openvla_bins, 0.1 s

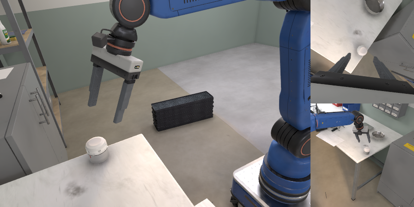R -141 18 576, -29 88 37, -81 -44 40, 90. Camera 442, -10 -87 -49

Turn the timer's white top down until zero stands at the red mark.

128 128 128 128 128 128 179
